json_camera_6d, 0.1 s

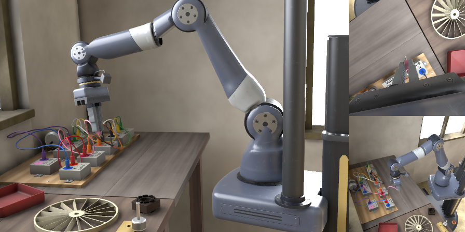R -230 34 1326, 17 99 3, -46 11 -88, 10. Base. Camera 458, -4 -98 -20
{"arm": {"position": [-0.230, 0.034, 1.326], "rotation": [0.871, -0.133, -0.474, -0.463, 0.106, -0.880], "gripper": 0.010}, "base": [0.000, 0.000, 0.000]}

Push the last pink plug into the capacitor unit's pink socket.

{"arm": {"position": [-0.271, 0.028, 1.336], "rotation": [0.908, 0.013, -0.420, -0.418, 0.109, -0.902], "gripper": 0.000}, "base": [0.000, 0.000, 0.000]}
